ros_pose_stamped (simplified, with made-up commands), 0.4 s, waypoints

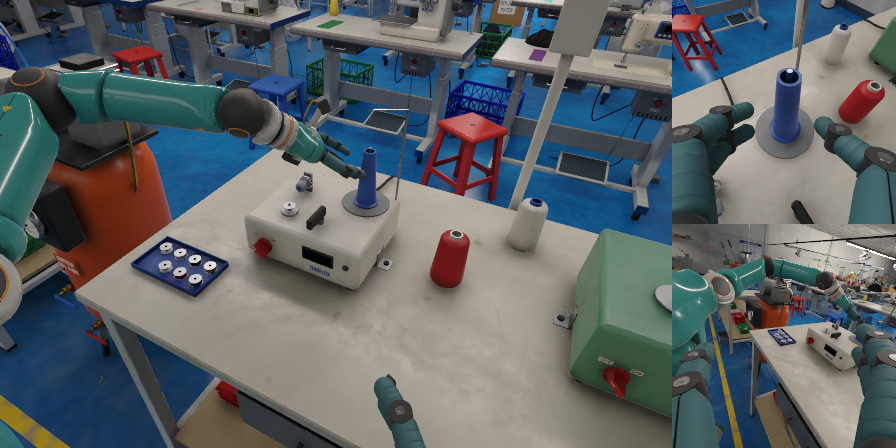R 398 -54 1125, -26 96 -7, 95 26 19, 126, tips 0 -75 146, 12 74 147, -12 74 147. L 615 485 1023, 81 13 -57, 15 -99 -1, 56, tips 0 37 145, 12 -36 147, -12 -36 147. Camera 378 -165 1419, 25 75 -62, 95 -30 2
right_pose: {position: {x: 0.3975, y: -0.0544, z: 1.1254}, orientation: {x: -0.389, y: -0.619, z: -0.466, w: 0.498}}
right_gripper: {position: 0.1261}
right_thumb: {thumb_x: 0.0000, thumb_y: -0.0749, thumb_z: 0.1456}
right_index: {index_x: 0.0115, index_y: 0.0736, index_z: 0.1467}
right_middle: {middle_x: -0.0115, middle_y: 0.0736, middle_z: 0.1467}
left_pose: {position: {x: 0.6151, y: 0.4845, z: 1.0230}, orientation: {x: -0.885, y: -0.065, z: -0.459, w: 0.042}}
left_gripper: {position: 0.0561}
left_thumb: {thumb_x: 0.0000, thumb_y: 0.0374, thumb_z: 0.1455}
left_index: {index_x: 0.0115, index_y: -0.0356, index_z: 0.1465}
left_middle: {middle_x: -0.0115, middle_y: -0.0359, middle_z: 0.1465}

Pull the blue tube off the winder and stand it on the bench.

right_pose: {position: {x: 0.3982, y: -0.0541, z: 1.1250}, orientation: {x: -0.389, y: -0.619, z: -0.465, w: 0.499}}
left_pose: {position: {x: 0.6485, y: 0.4886, z: 0.9991}, orientation: {x: -0.885, y: -0.066, z: -0.458, w: 0.041}}
left_gripper: {position: 0.0386}
left_thumb: {thumb_x: 0.0000, thumb_y: 0.0255, thumb_z: 0.1455}
left_index: {index_x: 0.0115, index_y: -0.0236, index_z: 0.1465}
left_middle: {middle_x: -0.0115, middle_y: -0.0239, middle_z: 0.1465}
